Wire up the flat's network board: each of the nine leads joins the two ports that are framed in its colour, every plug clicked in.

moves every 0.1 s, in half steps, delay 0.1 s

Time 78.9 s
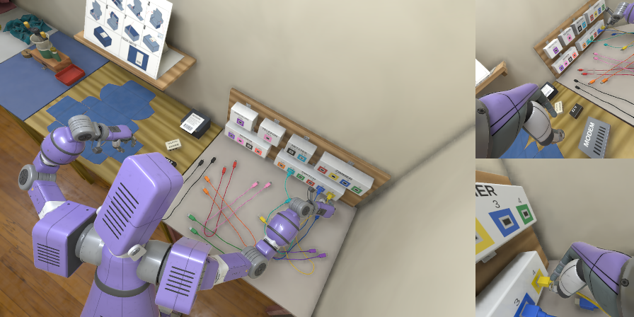C560 R634791368543562566583500445000t512538624i516554625m507545563r490543555e541778297 L411748400501600500423501437015t515475624i515432625m506457575r490460567e339746361

hold
R499504508
R497504502
R497504502t505518493i503482492m500500502r500499503
Rt503501499i500500498m500499507r500499505
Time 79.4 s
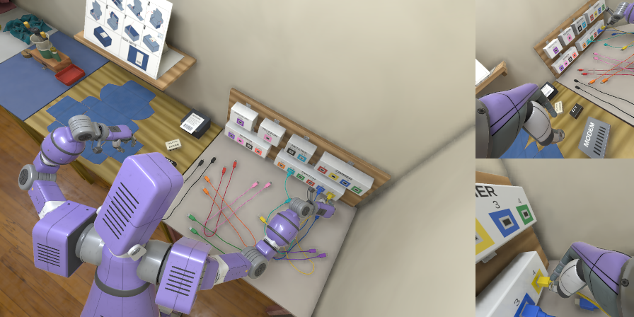C560 R633791368543562566584500445000t513538624i517554626m507545563r490543555e541779297 L411748400501600500423501436015t515475624i515432625m506457575r490460567e339746361

Rt501489501i498513500r500497507
Rt500486501i496515500m500499508r500498507
Rt500487501i496514500m500500503r500499505
Rt500495500i498506500m500500502r500500503
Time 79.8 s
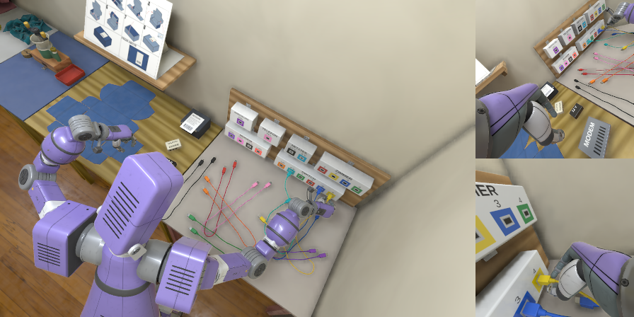C560 R633791369543562566584500446012t515528625i516567626m507543572r490540564e541779297 L411748400501600500423500436015t515475624i515432625m506457575r490460567e339746361

Ri499500500m500500502
hold
hold
R500498497
R491488484i500499500
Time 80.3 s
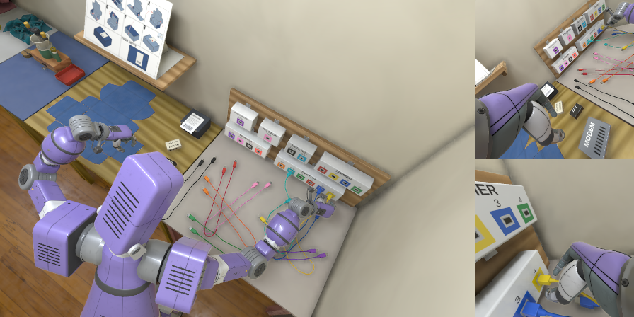C560 R633791369543562566584500446016t515525624i515569625m507543574r490540566e541779297 L411748400501600500423501437015t515475624i515432625m506457575r490460567e339746361

R480476467
R471470442495502504500
R466474421488504507500e501512434
R471502414481506512500e499508436
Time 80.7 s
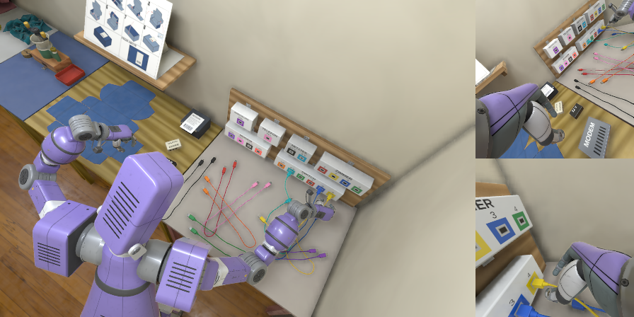C560 R629786360542564565583500445016t515525624i515569626m507543574r490540566e541781287 L411748400501600500423501437015t515475624i515432625m506457575r490460567e339746361

R480536420479506516500e498506447
R493558440479506516500
R504568465481506514500
R508562487486504511500
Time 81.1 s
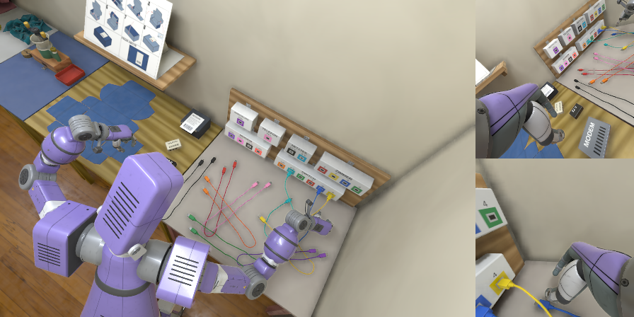C560 R625792346539574555581500442016t515525624i515569626m507543574r490540566e540782279 L411748400501600500423501437015t515475624i515432625m506457575r490460567e339747361

R508546501
R505526504
hold
hold
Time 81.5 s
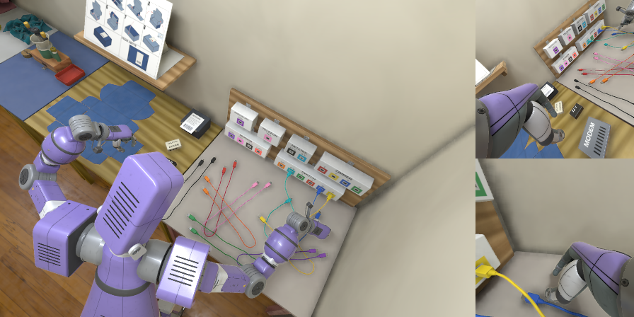C560 R627802344536579549580500441016t515525624i515569626m507543574r490540566e539783281 L411748400501600500423501437015t515475624i515432625m506457575r490460567e339747361

hold
hold
R499504516
R498508531
R497516542500498500500
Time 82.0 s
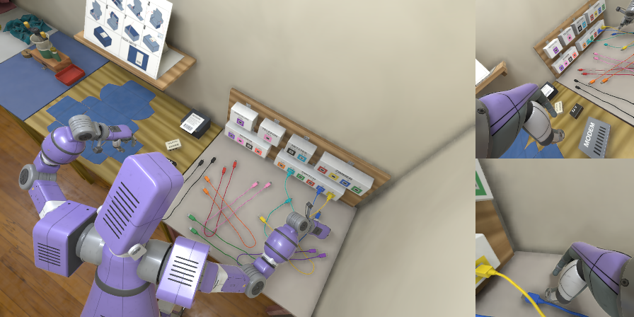C560 R626803346536579549580500441016t515525624i515569626m507543574r490540566e539783284 L411748400501600500423501437015t515475624i515432625m506457575r490460567e339747361

R496522545502498499500
R500526537
R504526525
R505522514
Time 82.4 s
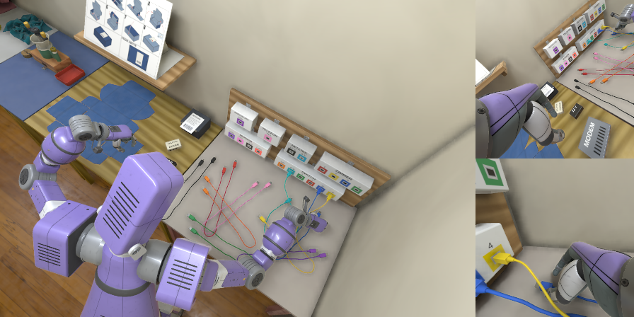C560 R626807354536579550581500441016t515525624i515569626m507543574r490540566e539783290 L411748400501600500423500437015t515475624i515432625m506457575r490460567e339747361

R503516508
R501508504t501500500
hold
hold
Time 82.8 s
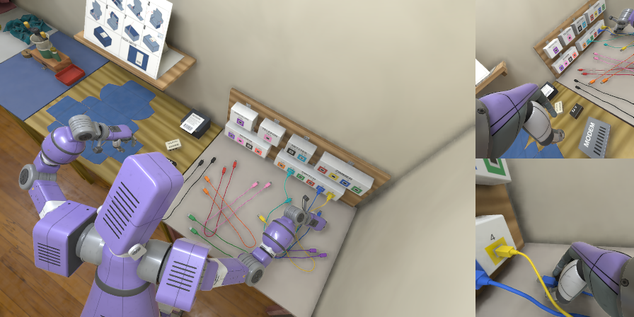C560 R627810356536579550581500441016t515525624i515569626m507543574r490540566e538783291 L411748400501600500423501437015t515475624i515432625m506457575r490460567e339747361

R502500499
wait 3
R500504500t500501500
R500508500t500503500i501496500
Rt500505500i501494500
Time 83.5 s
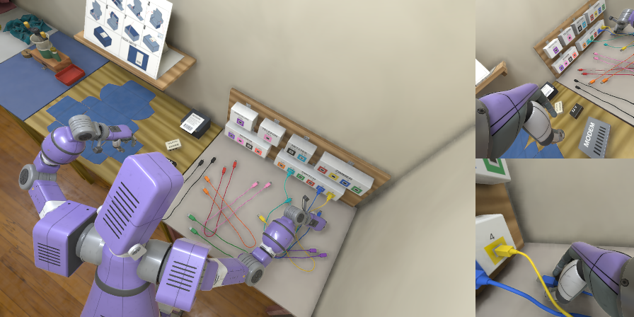C560 R627810356536579550581500441015t516526624i515568626m507543574r490540566e538783291 L411748400501600500423501437015t515475624i515432625m506457575r490460567e339747361

Rt499505500
Rt499505500i500494500
Rt499505500i500494500
Rt499505500i500494500
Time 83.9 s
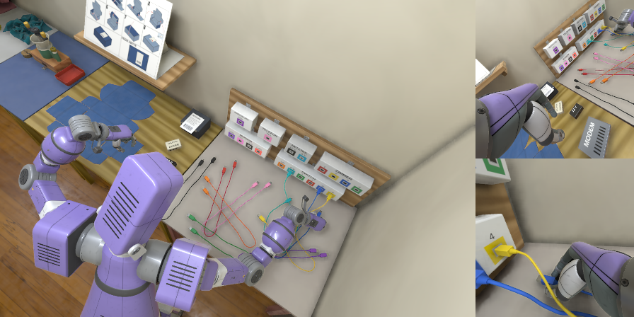C560 R627810356536578550581500441006t516531625i516562626m507543574r490540566e538783291 L411748400501600500423501437015t515475624i515432625m506457575r490460567e339747361

Rt499505500i501493500
Rt499504499i500494499
Rt500511497i502487496m500500499r500500499
Rt501518494i503481493m500500497r500500497
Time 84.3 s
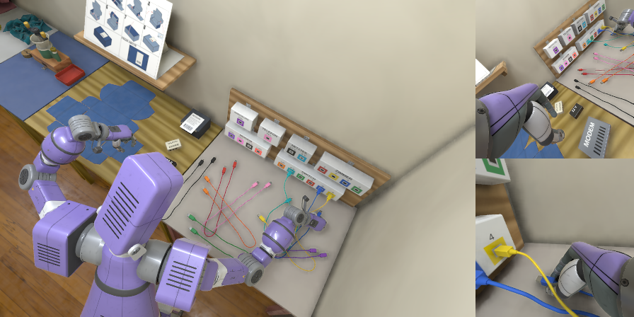C560 R627810356537578550581500441004t516532625i516559627m507543574r490540566e538783291 L411748400501600500423501437015t515475624i515432625m506457575r490460567e339747361

Rt501520493i504480492
Ri503480493m500500497r500500497
Rm500500497r500500497
Rm500500497
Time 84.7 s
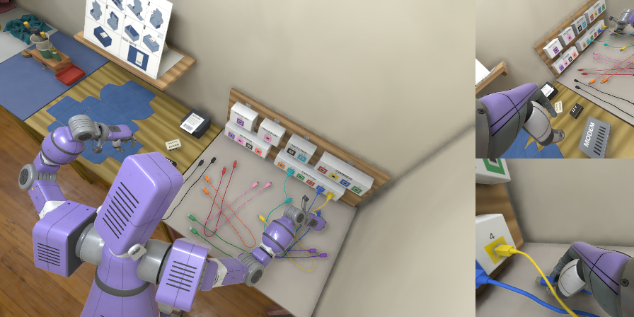C560 R627810356536578550581500441002t516534625i516559627m507543570r490540562e538783291 L411748400501600500423501437015t515475624i515432625m506457575r490460567e339747361

Rt501519494m500500497r500500497
hold
R500506500m500500497r500501497
R502502499
R505494496m500500497
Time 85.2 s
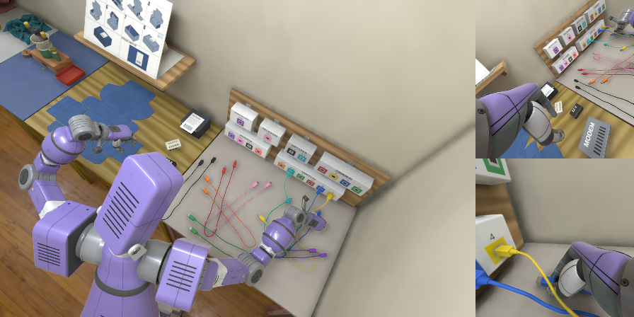C560 R627810356536578550581500441003t515533625i516558627m507543566r490541557e538783291 L411748400501600500423501437015t515475624i515432625m506457575r490460567e339747361

R513478490m500501498r500501499e514486492
R519462488t501517495i503483494m500501498
R522454486t501512497i502487496r500501499
R520454487t501511497i502489496
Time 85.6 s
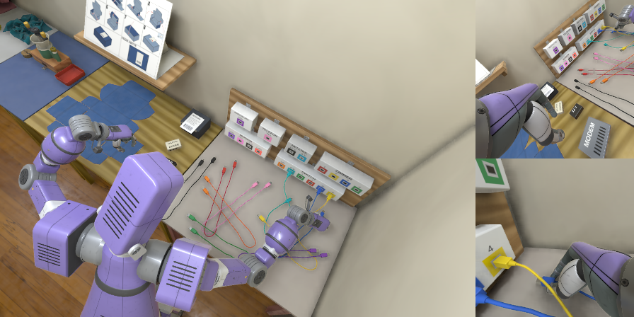C560 R630804354536579550581500441004t515533625i516558627m507544563r490542556e541780290 L411748400501600500423501437015t515475624i515432625m506457575r490460567e339746361

R516468491r500501500
R505488496m500500501
Rr500500501
hold
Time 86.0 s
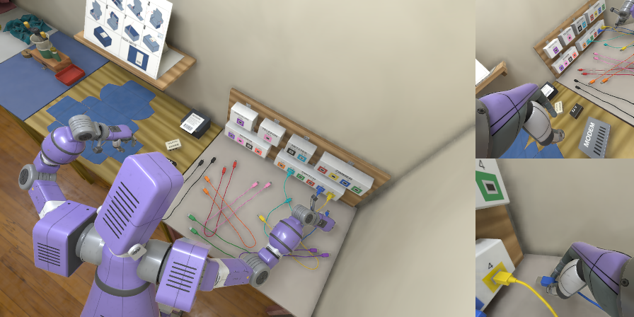C560 R632800352536579550581500441004t515533625i516559626m507544564r490543557e543778290 L411748400501600500423501437015t515475624i515432625m506457575r490460567e339746361

R500496500t501513496i502487496
R498480501t501516495i502484494
R498456501500498500500i503483494m500500499r500500499
R497428502
R494408505t502516495r500501499
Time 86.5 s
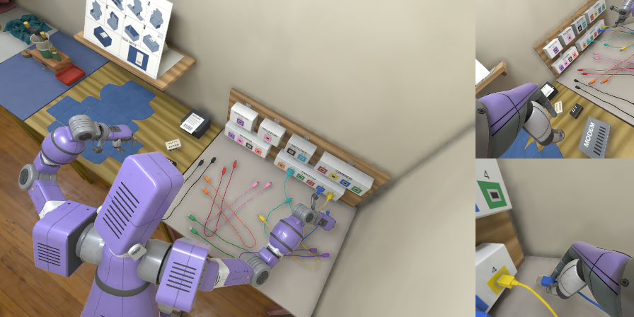C560 R632794353536579550581500442003t515533625i516559626m507545564r490543556e544776290 L411748400501600500423500437015t515475624i515432625m506457575r490460567e339746361

R492398509501500502500e526466511
R494396512503498500500t502517495i502482494
R498396517
R498402521t502516495i502483494m500501499
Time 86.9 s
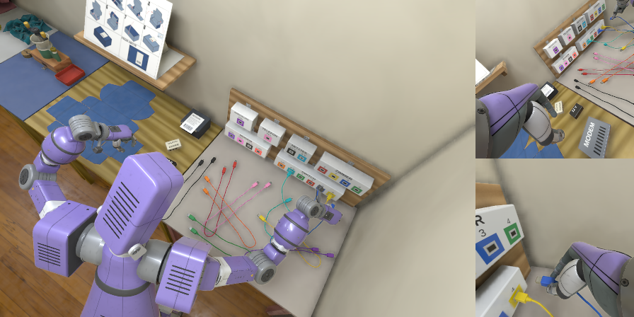C560 R631773354535578552582501442003t515533625i516559627m507544563r490543556e549769294 L411748400501600500423500437015t515475624i515432625m506457575r490460567e339747361

R503412528t502519494i503481493
R510432533501498502500t503522492i504478491
R515454536t503524491i504476490
R517478532t503527490i505473488
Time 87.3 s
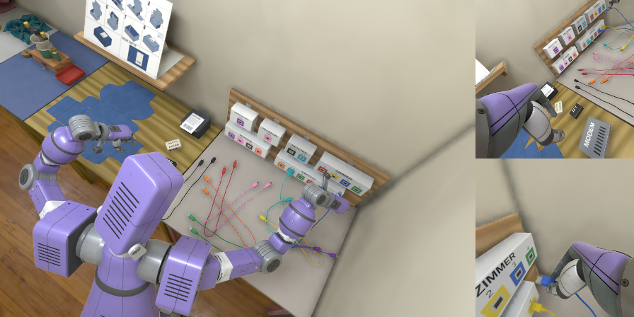C560 R632756360534578552582502443004t515533625i516558627m507545562r490543556e553759303 L411748400501600500423500436015t515475624i515432625m506457575r490460567e339747361

R511496522t504529488i505471486
Rt505530488i503469485
Ri505470485
hold
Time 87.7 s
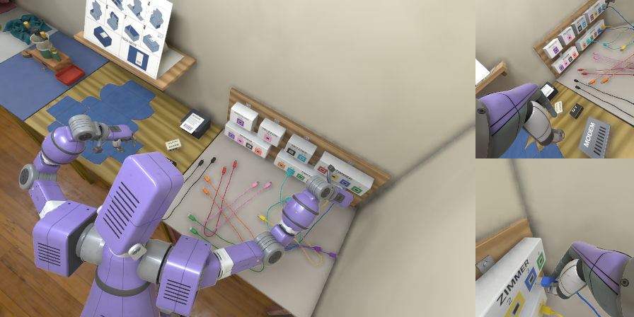C560 R633755364534578552582502443003t514534625i516558626m507545562r490543556e553757305 L411748400501600500423501437015t515475624i515432625m506457575r490460567e339747361

hold
R502500506498506501500
R503498510494510502500
R502496513492514503500
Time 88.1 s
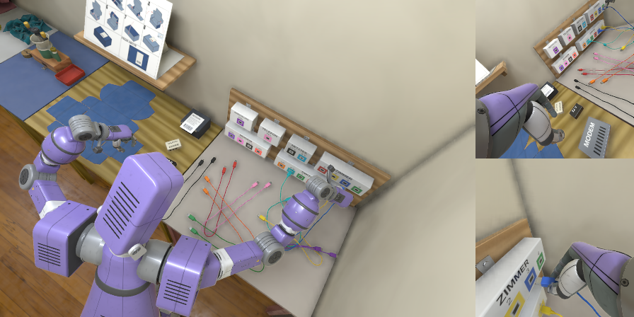C560 R634755365535579551581502441003t514534625i516558626m507545562r490543556e552756308 L411748400501600500423501437015t515475624i515432625m506457575r490460567e339747361

R503496510492512503500
R502496509496508501500
R503498508t506530487i505470486
R505500506
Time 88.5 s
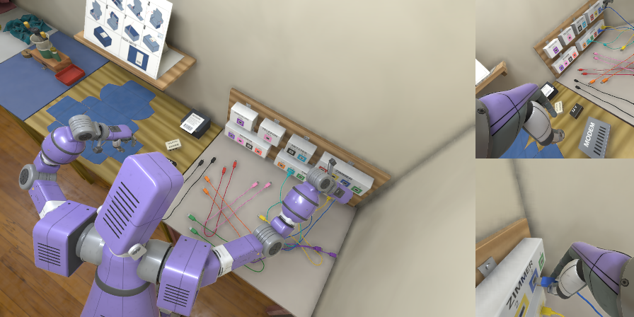C560 R634755366537581545577501436003t514534625i516558626m507545562r490543556e552752312 L411748400501600500423500437015t515475624i515432625m506457575r490460567e339747361

R505500506t506523492i504477491
R505500506t505515495i502484494
R505500506
hold
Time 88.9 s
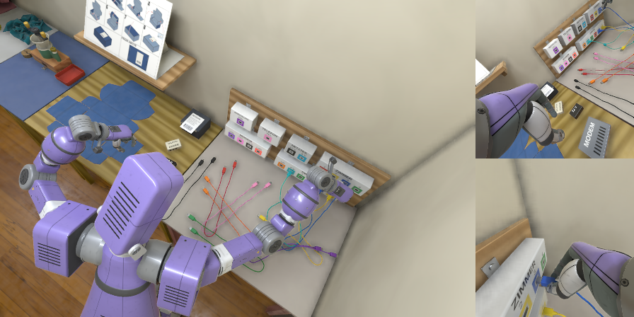C560 R635755368538581545576500435004t515534625i515559627m507545562r490543556e552751314 L411748400501600500423501437015t515475624i515432625m506457575r490460567e339747361

R501500502t503516495
Rt503518495i503483494
Rt503517495i503484494
hold
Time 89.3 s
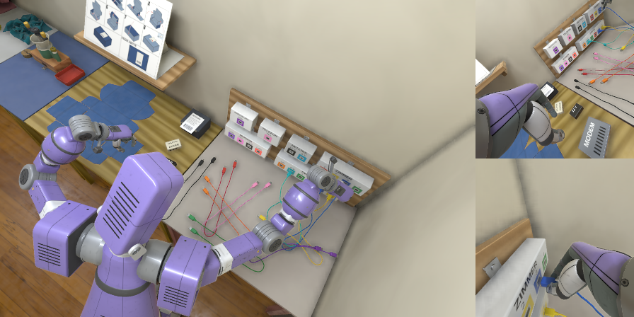C560 R636755368538581545576500435004t515533625i516558626m507545562r490543556e551751314 L411748400501600500423501437015t515475624i515432625m506457575r490460567e339747361

hold
R501500504t504519494i503481493
R502498509
R503498510t504521493i503479492
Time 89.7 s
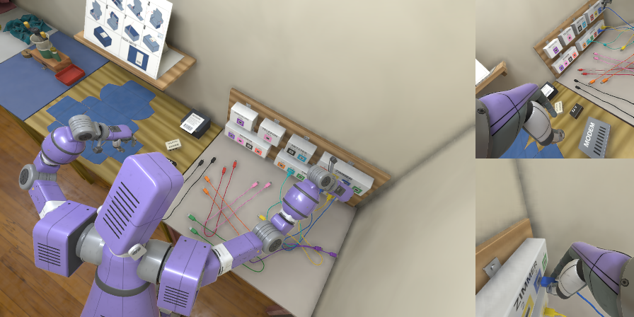C560 R636755368538581545576500435004t515533625i517558626m507545562r490543556e551750315 L411748400501600500423501437015t515475624i515432625m506457575r490460567e339747361

R504500512t504524491i503475489
R505500514t505527489i504472487
R505500516t506530488i505469485
Rt508532486i505465482
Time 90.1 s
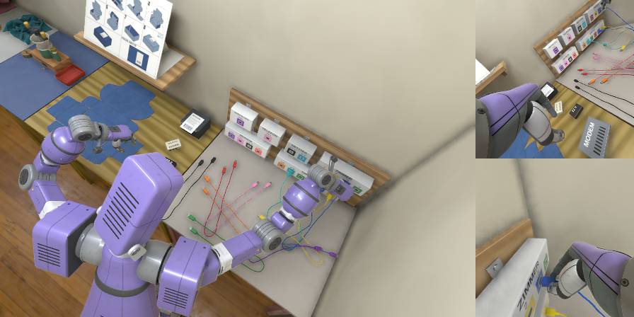C560 R636754369538581544576500435003t513535624i517559627m507545562r490543556e551749316 L411748400501600500423501437015t515475624i515432625m506457575r490460567e339747361

R502500513t509535484i507463480
R503500510
Ri508464481
Rt510535484
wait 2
R505500514
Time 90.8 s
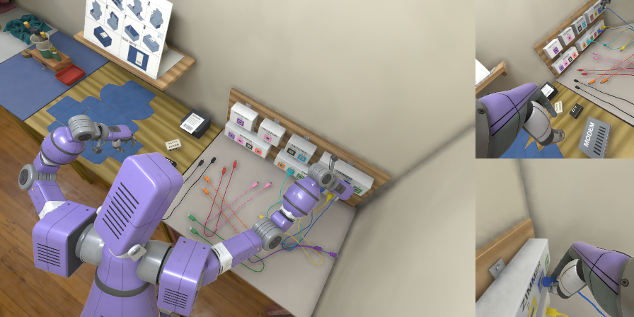C560 R636754370538581544576500435002t512535625i515559627m507545562r490543556e551748316 L411748400501600500423501437015t515475624i515432625m506457575r490460567e339747361

R506500515
hold
Rt512534484
hold
hold
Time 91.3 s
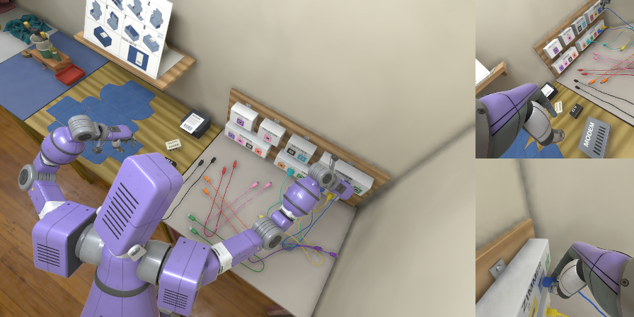C560 R637754370538582544576500435002t512535624i515559627m507545562r490543556e551747317 L411748400501600500423501437015t515475624i515432625m506457575r490460567e339747361

hold
R504500515
R505500516
R506500518
R507500520
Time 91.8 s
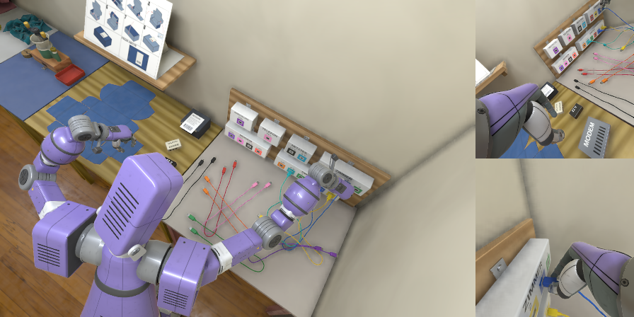C560 R637754371538582544576500435002t512535624i515559627m507545562r490543556e551747318 L411748400501600500423501437015t515475624i515432625m506457575r490460567e339747361

Rt507535483i508463480
hold
hold
hold
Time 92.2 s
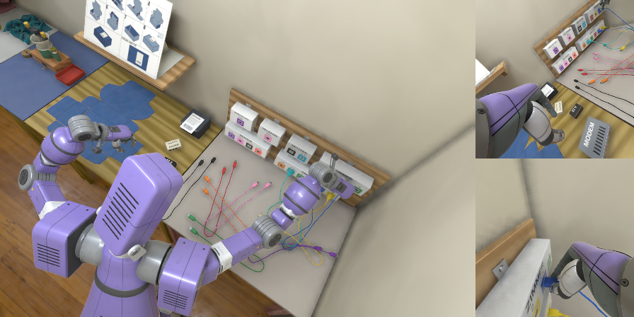C560 R637754371538582544576500435001t509536624i515559627m507545562r490543556e551746318 L411748400501600500423501437015t515475624i515432625m506457575r490460567e339747361

hold
R504500515
R503500518
Rt512533484
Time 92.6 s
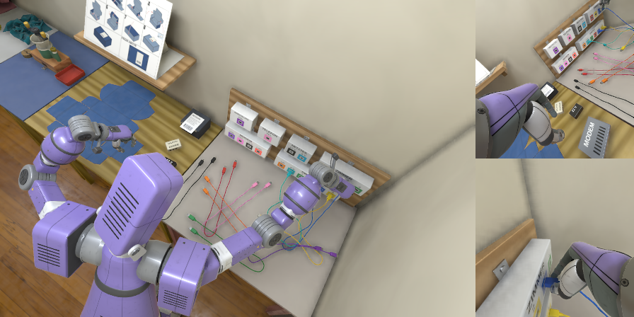C560 R638754371538582544576500435001t507537624i515559627m507545562r490543556e551745319 L411748400501600500423501437015t515475624i515432625m506457575r490460567e339747361

R502500513
R500502507
R497502502t510526490i506471487
Rt503509498i502490497
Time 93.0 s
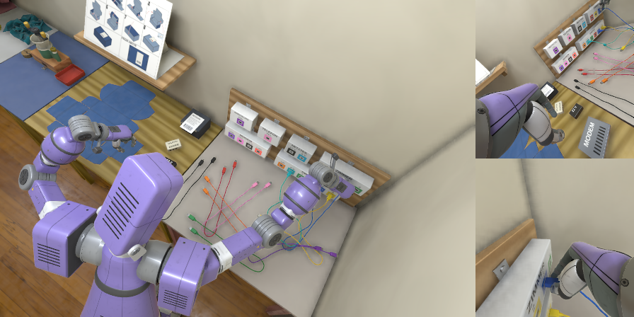C560 R637754371538581544576500435001t508536624i515560627m507545562r490543556e551747318 L411748400501600500423501436015t515475624i515432625m506457575r490460567e339747361

R498500504t499500500i500501500
Rt499499500i500501500
Rt500498500i500500499
R501502502t500497499i500500499
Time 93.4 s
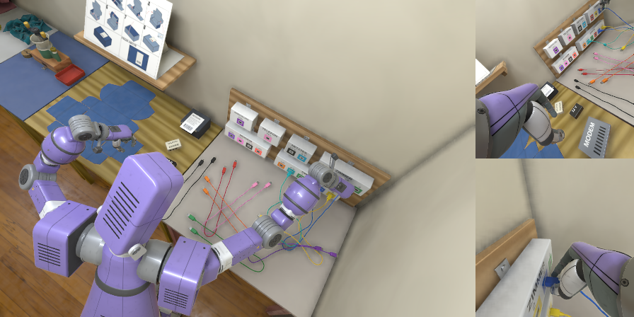C560 R637754372538581545576500435005t507535624i515563627m507545562r490543556e551747318 L411748400501600500423501436015t515475624i515432625m506457575r490460567e339747361

Rt501495500i499503499m500500502r500499502
Rt504490501i499508499m500497504r500499505
Rt506493501i500507499m500499505r500499505
Ri500503499m499499508r500499505
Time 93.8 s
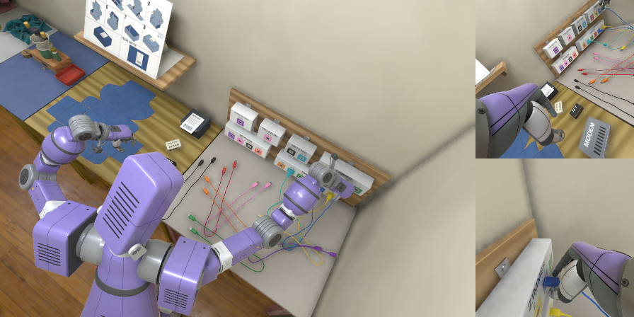C560 R637754372538581545576500435013t510528624i514568626m507544565r490542559e551747318 L411748400501600500423501436015t515475624i515432625m506457575r490460567e339747361

Rt503499500i500499500r500499505
Rt502499500i500498500m500500502r500498504
Rm500500502r500499503
Rt501500500m500500502
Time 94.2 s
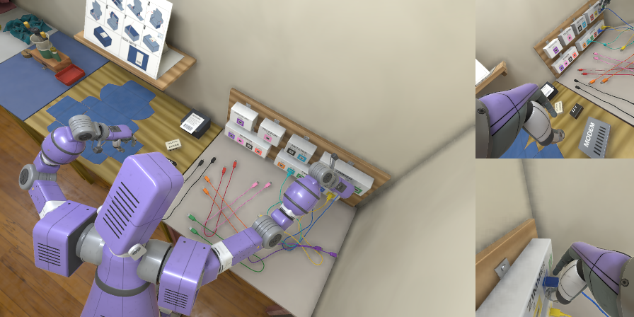C560 R637754372538581545576500435016t514525624i515569625m506543572r490540566e551747318 L411748400501600500423501437015t515475624i515432625m506457575r490460567e339747361

R498498497
R486490485m500501502
R473482470500498500500
R458484457500488500500m500500501e513544440
R447492452500474503500
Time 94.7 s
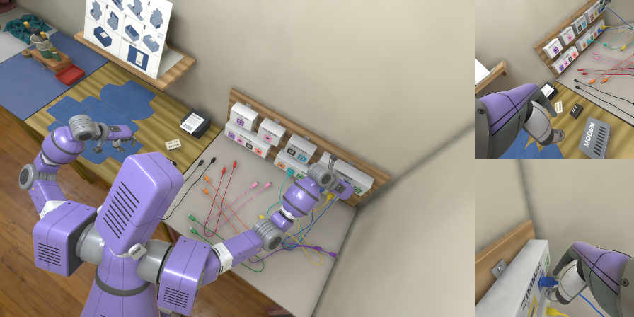C560 R634752368537581545577500436016t515525624i515569625m506544574r490540566e552753311 L411748400501600500423500437015t515475624i515432625m506457575r490460567e339747361

R446502458498466501500
R450510467498462501500
R451516472498460501500
R451520472498458501500
